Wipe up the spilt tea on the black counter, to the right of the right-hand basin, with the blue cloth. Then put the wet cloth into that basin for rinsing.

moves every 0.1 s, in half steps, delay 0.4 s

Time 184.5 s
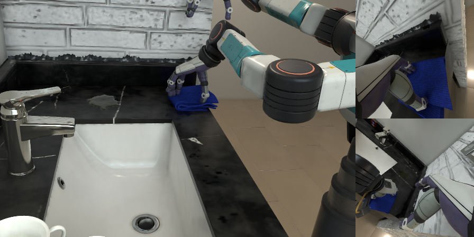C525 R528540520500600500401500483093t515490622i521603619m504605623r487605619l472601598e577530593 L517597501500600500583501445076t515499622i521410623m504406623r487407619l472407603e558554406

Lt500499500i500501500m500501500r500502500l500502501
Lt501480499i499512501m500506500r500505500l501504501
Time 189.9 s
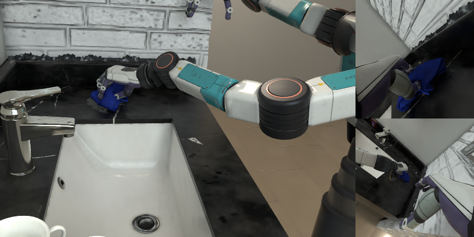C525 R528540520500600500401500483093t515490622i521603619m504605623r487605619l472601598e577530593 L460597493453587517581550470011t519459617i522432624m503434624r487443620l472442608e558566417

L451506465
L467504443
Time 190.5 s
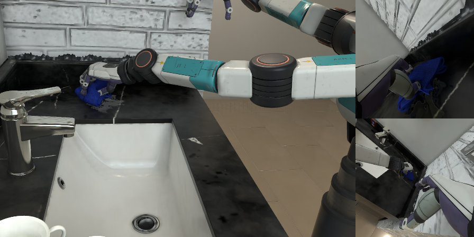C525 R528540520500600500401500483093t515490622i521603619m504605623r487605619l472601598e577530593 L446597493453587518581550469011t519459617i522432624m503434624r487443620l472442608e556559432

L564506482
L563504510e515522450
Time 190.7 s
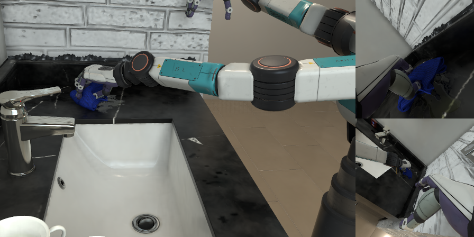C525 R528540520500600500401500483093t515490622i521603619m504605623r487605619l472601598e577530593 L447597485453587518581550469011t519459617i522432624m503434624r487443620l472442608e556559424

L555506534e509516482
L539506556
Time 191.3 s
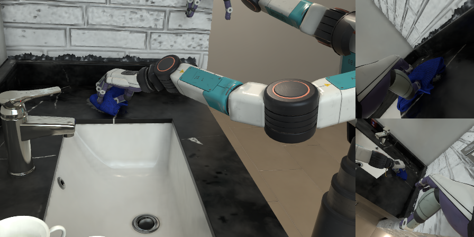C525 R528540520500600500401500483093t515490622i521603619m504605623r487605619l472601598e577530593 L463597486453586517581550470011t519459617i522432624m503434624r487443620l472442608e559565409

L443506531
L438506506
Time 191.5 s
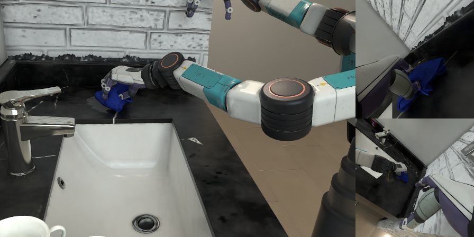C525 R528540520500600500401500483093t515490622i521603619m504605623r487605619l472601598e577530593 L462597494453587517581550470011t519459617i522432624m503434624r487443620l472442608e559566415

L441506479
L455504454
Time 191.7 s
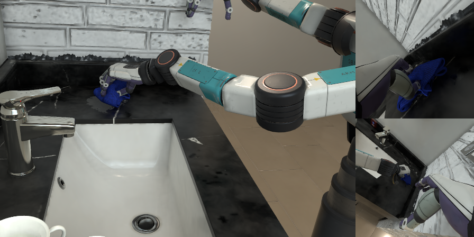C525 R528540520500600500401500483093t515490622i521603619m504605623r487605619l472601598e577530593 L458597499453587517581550470011t519459617i522432624m503434624r487443620l472442608e557564424

L470504437
L491506430e497500442
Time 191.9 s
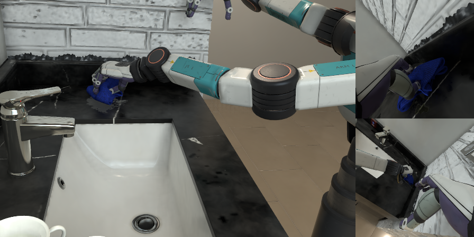C525 R528540520500600500401500483093t515490622i521603619m504605623r487605619l472601598e577530593 L452597500454587518581550469011t519459617i522432624m503434624r487443620l472442608e557562432

L512506433
L536506444
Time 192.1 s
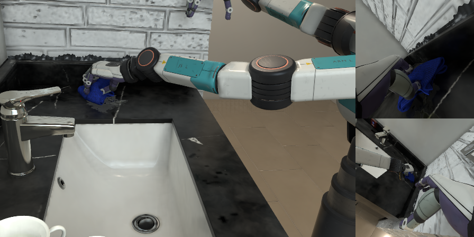C525 R528540520500600500401500483093t515490622i521603619m504605623r487605619l472601598e577530593 L447597496454587518581550469011t519459617i522432624m503434624r487443620l472442608e557560436

L553506459
L562506484
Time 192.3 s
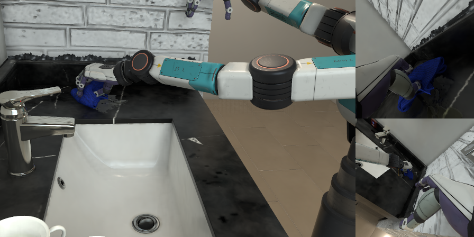C525 R528540520500600500401500483093t515490622i521603619m504605623r487605619l472601598e577530593 L445597489453587518581550470011t519459617i522432624m503434624r487443620l472442608e557560430

L565506508
L555506534
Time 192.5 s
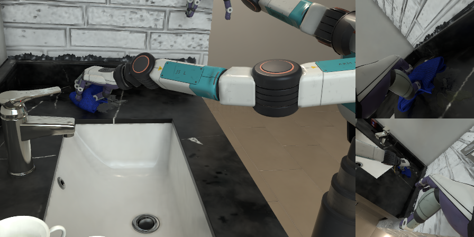C525 R528540520500600500401500483093t515490622i521603619m504605623r487605619l472601598e577530593 L449597483453587517581550470011t519459617i522432624m503434624r487443620l472442608e557561419

L541506553e500514512
L521506567e493504540
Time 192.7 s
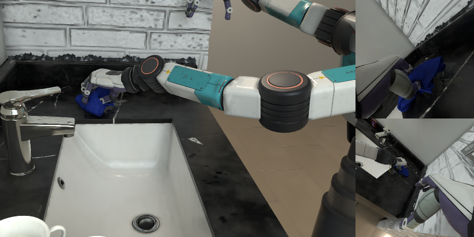C525 R528540520500600500401500483093t515490622i521603619m504605623r487605619l472601598e577530594 L455597480453586517581550470011t519459617i522432624m503434624r487443620l472442608e559564410

L499504571
L477506563e487490574
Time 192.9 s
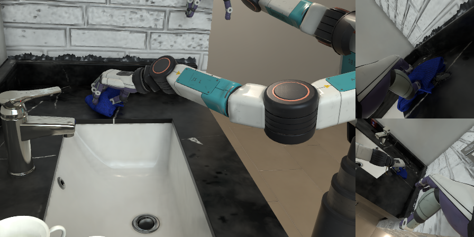C525 R528540520500600500401500483093t515490622i521603619m504605623r487605619l472601598e577530594 L461597483453586517581550470011t519459617i522432624m503434624r487443620l472442608e560567408

L459506553e487472580
L442506529e491468583
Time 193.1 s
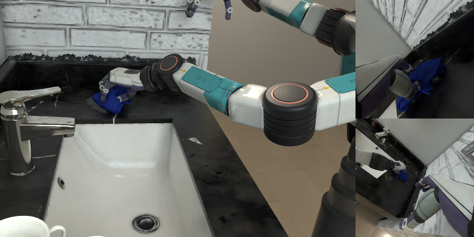C525 R528540520500600500401500483093t515490622i521603619m504605623r487605619l472601598e577530593 L463597490453587517581550470011t519459617i522432624m503434624r487443620l472442608e559567411

L436504506
L441504479
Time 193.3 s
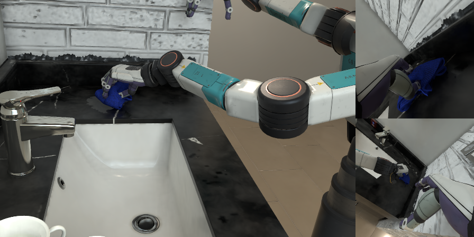C525 R528540520500600500401500483093t515490622i521603619m504605623r487605619l472601598e577530593 L461597497453587517581550470011t519459617i522432624m503434624r487443620l472442608e558565419

R500500500 L453506458
L469504445
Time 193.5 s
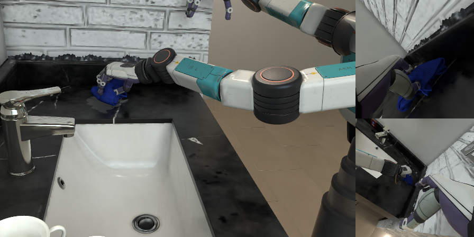C525 R528540520500600500401500483093t515490622i521603619m504605623r487605619l472601598e577530593 L455597500454587518581550469011t519459617i522432624m503434624r487443620l472442608e557561428

L485506442
L502506445
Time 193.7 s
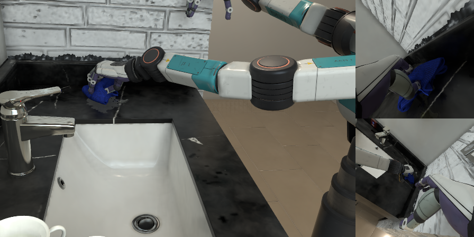C525 R528540520500600500401500483093t515490622i521603619m504605623r487605619l472601598e577530593 L449597499454587518581550469011t519459617i522432624m503434624r487443620l472442608e557559435

L515500448
L523472451
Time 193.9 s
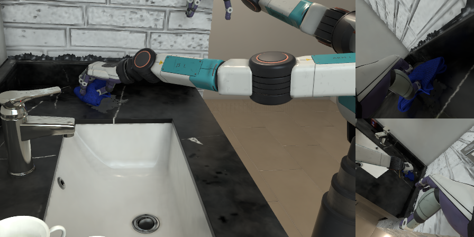C525 R528540520500600500401500483093t515490622i521603619m504605623r487605619l472601598e578530594 L445597493453587518581550469011t519459617i522432624m503434624r487443620l472442608e557558435

L530444452
L535436451499500494500
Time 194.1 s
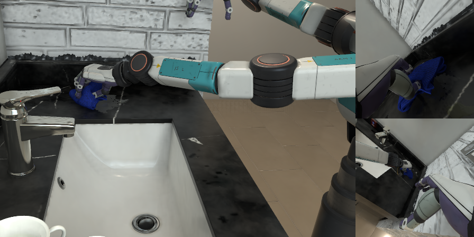C525 R528540520500600500401500483093t515490622i521603619m504605623r487605619l472601598e578530594 L445597488453587518581550469011t519459617i522432624m503434624r487443620l472442608e556559429

L541450446495500485500
L545472437492500477500
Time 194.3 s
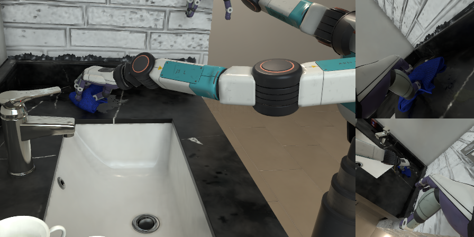C525 R528540520500600500401500483093t515490622i521603619m504605623r487605619l472601598e578530594 L447595482453587517581550470011t519460618i522432624m503435624r487443620l472442608e557559419

L548488430488500470500
L551496425487500466500
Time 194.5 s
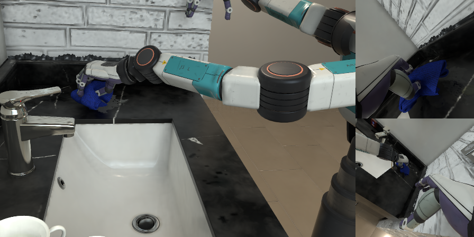C525 R528540520500600500401500483093t515490622i521603619m504605623r487605619l472601598e578530594 L451588477455588517582548470012t519460618i522432624m503435624r487443620l472442608e557556410

L551498427489500465500e515464452
L551498427489500465500t503464477l500501500e517466458
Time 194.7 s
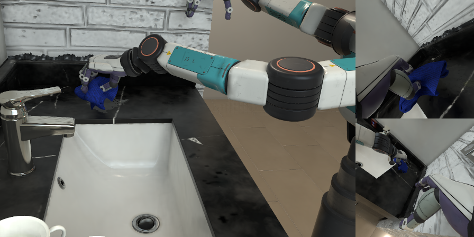C525 R528540520500600500401500483093t515490622i521603619m504605623r487605619l472601598e578530594 L456585470462591514586541468012t519460618i522432623m503435624r487444620l472442608e559551402

L551498425487502464500t503463476
L553500427487502466500t503462475i498534487
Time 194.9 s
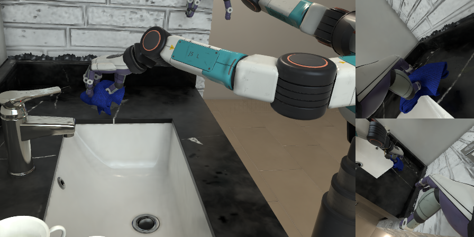C525 R528540520500600500401500483093t515490622i521603619m504605623r487605619l472601598e578530594 L461585461474596509590528467012t519461619i522433623m503436623r487444619l472442608e560548397

L551506427487500466500
L551522427488500470500
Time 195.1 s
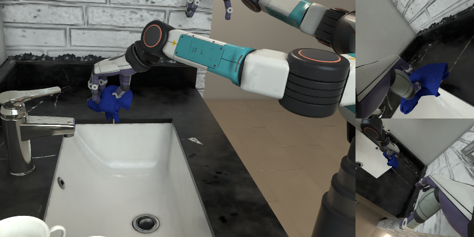C525 R528540520500600500401500483093t515490622i521603619m504605623r487605619l472601598e578530594 L467585453486599505593515466012t519462619i522434623m503437623r487445619l472442608e562544392

L548534432491500475500t504460474
L531526458495500485500m502515494l500501500
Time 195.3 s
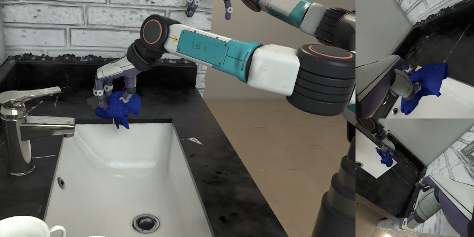C525 R528540520500600500401500483093t515490622i521603619m504605623r487605619l472601598e578530594 L473585445498600501594502465012t519463620i521435623m503437623r487446619l472443607e564542388

Li499533487
L502498502m501514494
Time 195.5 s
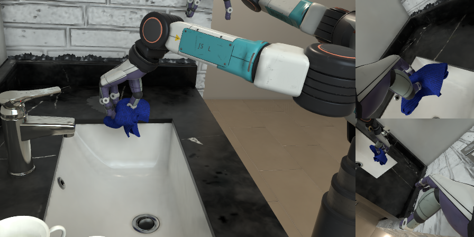C525 R528540520500600500401500483093t515490622i521603619m504605623r487605619l472601598e578530594 L479587436509600496593490466012t519464620i521435623m503438622r487446619l472443607e566542384

Lt503458473m500514494
L502500498500500498500
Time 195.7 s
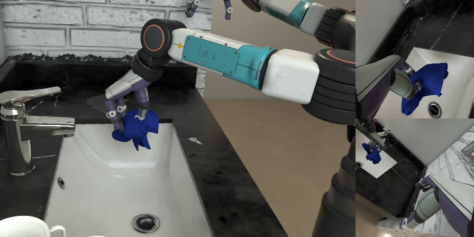C525 R528540520500600500401500483093t515490622i521603619m504605623r487605619l472601598e578530594 L483591431515599495593484466012t519464621i521436623m504439622r487447619l472443607e567543381

L500500500l500501500
hold
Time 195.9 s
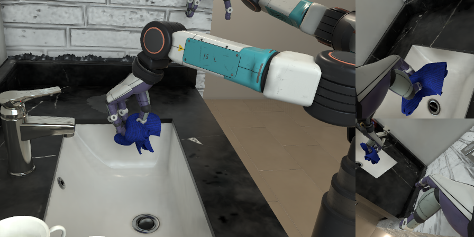C525 R528540520500600500401500483093t515490622i521603619m504605623r487605619l472601598e578530594 L483590431515599494592484466012t519465621i521437623m505439623r487447618l472444607e567543381

Lt504457472
L501496504
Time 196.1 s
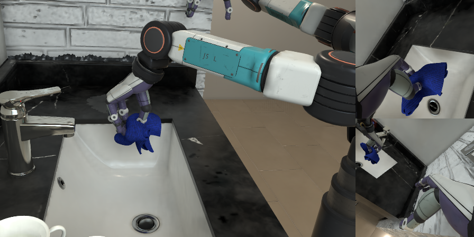C525 R528540520500600500401500483093t515490622i521603619m504605623r487605619l472601598e578530594 L483591431516599494592483465012t519465621i520437623m504439623r487447618l472444607e567543382

L491490538e485486527
L480480577m501514494
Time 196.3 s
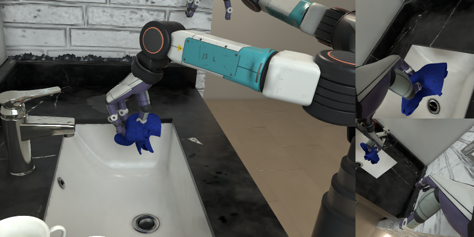C525 R528540520500600500401500483093t515490622i521603619m504605623r487605619l472601598e578530594 L483591431516598494592483465012t519465621i520437623m503439623r487447618l472445607e567543382

L477476596500500502500
L479480592501498504500
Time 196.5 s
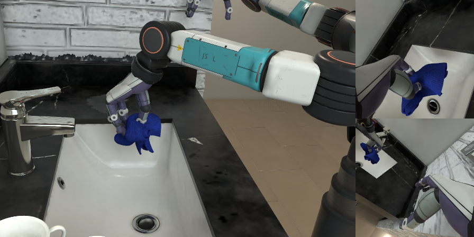C525 R528540520500600500401500483093t515490622i521603619m504605623r487605619l472601598e578530594 L483590431516598494592483465012t519465621i520436623m503439623r487447618l472445607e567543382

L480486577505498513500
L483494562508500523500
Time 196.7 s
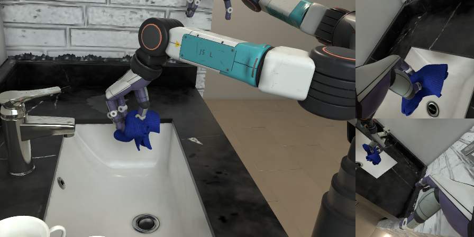C525 R528540520500600500401500483093t515490622i521603619m504605623r487605619l472601598e578530594 L481589439516598494592483465012t519465621i520436623m503439623r487447618l472445607e564541388

L485502550510500531500m502515493e501506494
L484506546511500535500
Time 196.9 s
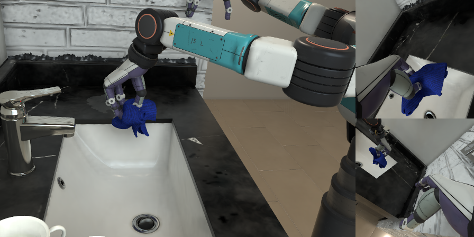C525 R528540520500600500401500483093t515490622i521603619m504605623r487605619l472601598e577530593 L478587450515599495593484466012t519465621i520436623m503439623r487447618l472445607e560540396

L486504545513500534500
L488506543513500534500
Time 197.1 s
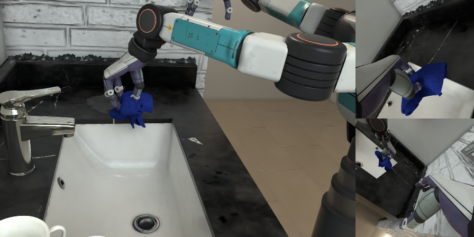C525 R528540520500600500401500483093t515490622i521603619m504605623r487605619l472601598e577530593 L476586457507600498594492465012t519464621i520436623m503439623r487447618l472445607e560541398

L485508541513500536500
L486508543513500536500i499534486
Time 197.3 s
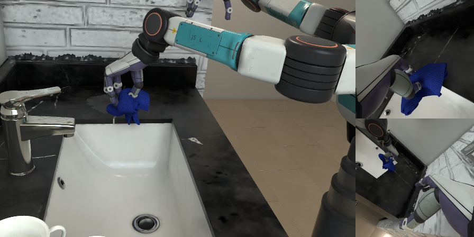C525 R528540520500600500401500483093t515490622i521603619m504605623r487605619l472601598e577530594 L473587462495600501594506465011t519464621i520436623m504439623r487446619l472445607e560542397

R500500498 L488510543513498534500
L488512543512498530500t503460474
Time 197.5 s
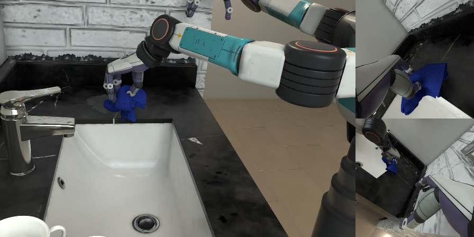C525 R528540520500600500401500483093t515490622i521603619m504605623r487605619l472601598e578530594 L472587467482598506592519466011t520463620i520435623m505438624r487446619l472445607e560544396

L492522546508500523500
L497534547505500515500e498544531
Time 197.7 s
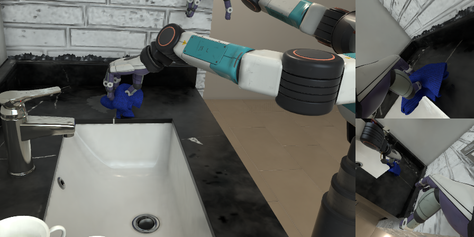C525 R528540520500600500401500483093t515490622i521603619m504605623r487605619l472601598e578530594 L469588472470595511589532467011t520462620i521435623m505438624r487446619l472445607e560548396

L503538550504500509500
L512536551
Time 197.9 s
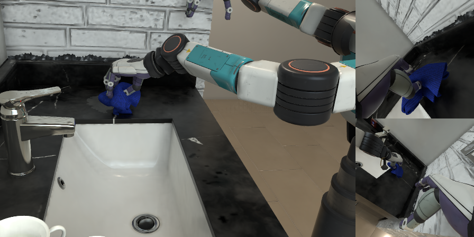C525 R528540520500600500401500483093t515490622i521603619m504605623r487605619l472601598e577530593 L468589477459590515585543469011t520461620i521434623m505437624r487446619l472445607e560554398

L521524549
L525514548
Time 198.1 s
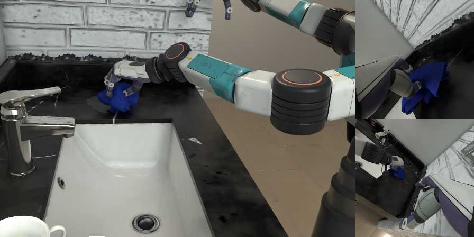C525 R528540520500600500401500483093t515490622i521603619m504605623r487605619l472601598e577530593 L467593483455588517582548470011t520461620i521434623m505437624r487446619l472445607e560559402

L511512549
L488512543
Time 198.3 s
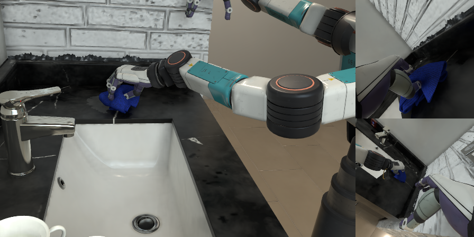C525 R528540520500600500401500483093t515490622i521603619m504605623r487605619l472601598e577530593 L468596488453587518581550470011t520461619i521434623m505437624r487446619l472445607e559562406

L468512526
R500498502 L461510507e492490534
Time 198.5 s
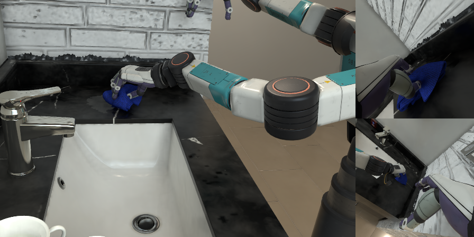C525 R528540520500600500401500483093t515490622i521603619m504605623r487605619l472601598e577530593 L471596493452586517581551470011t520460619i521433623m505436624r487445619l472445607e559564408

R502498502 L462510483
R498500500 L468510461
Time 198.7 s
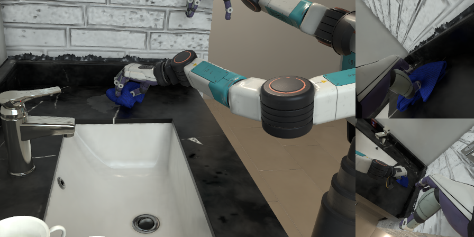C525 R528540520500600500401500483093t515490622i521603619m504605623r487605619l472601598e577530593 L469597498453586518581551470011t520460619i521433623m505436624r487446619l472445607e558564413

R495500497 L490510449
L515508450
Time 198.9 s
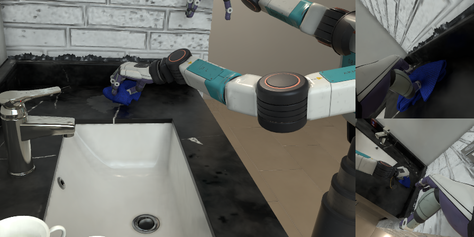C525 R528540520500600500401500483093t515490622i521603619m504605623r487605619l472601598e578530594 L466597500453586518581550469011t520460619i521433623m505436624r487446619l472445607e558563417

L532508474t502463475
L539508501
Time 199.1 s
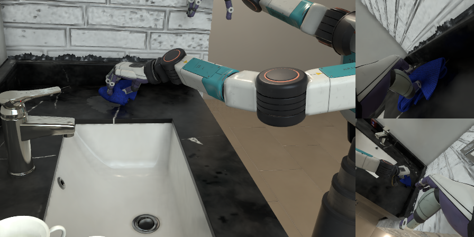C525 R528540520500600500401500483093t515490622i521603619m504605623r487605619l472601598e578530594 L463597497453586518581550469011t521460619i521433623m505436624r487446619l472445607e558562417

L531508525
L516508540e497502525
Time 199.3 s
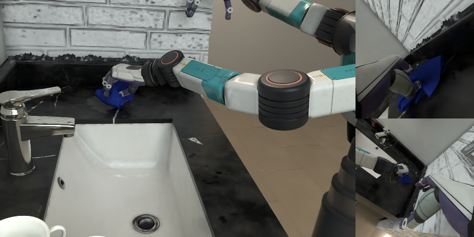C525 R528540520500600500401500483093t515490622i521603619m504605623r487605619l472601598e577530593 L464597492453586518581551470011t521460619i522433623m505436624r487445619l472445607e558563411

L490508545
L465508539
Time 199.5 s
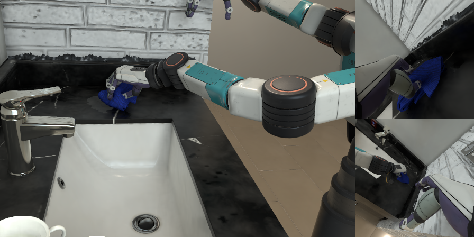C525 R528540520500600500401500483093t515490622i521603619m504605623r487605619l472601598e577530593 L468597491452586518581551470011t521460619i521433623m505436624r487445619l472445607e559564408

L450510524
R498500500 L445508508
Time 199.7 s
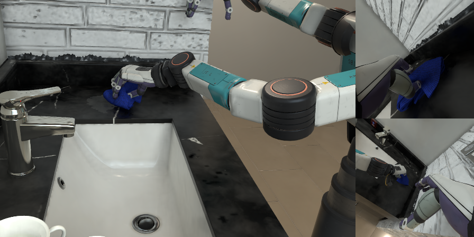C525 R528540520500600500401500483093t515490622i521603619m504605623r487605619l472601598e577530593 L470597495453586518581551470011t520460619i521433623m505436624r487445619l472445607e559564411

L443508490
L441510477
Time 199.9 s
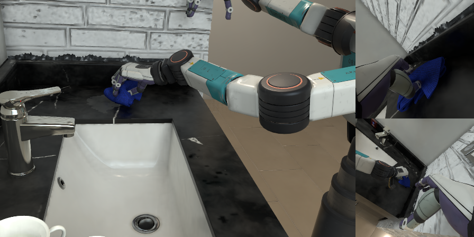C525 R528540520500600500401500483093t515490622i521603619m504605623r487605619l472601598e578530594 L466597500453586518581550470011t521460619i521433623m505436624r487446619l472445607e558563417

L444508462
L452508452
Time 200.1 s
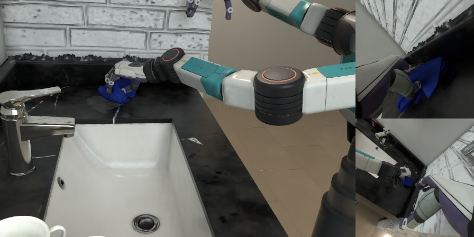C525 R528540520500600500401500483093t515490622i521603619m504605623r487605619l472601598e578530594 L461597501453587518581550470011t521460619i521433623m505436624r487446619l472445607e557562423

L465508445
L481508443e499494472
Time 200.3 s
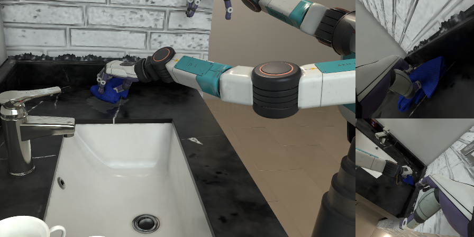C525 R528540520500600500401500483093t515490622i521603619m504605623r487605619l472601598e578530594 L455597500453587518581550469011t521460619i521433623m505436624r487446619l472445607e557560427

L503510440
L524506443
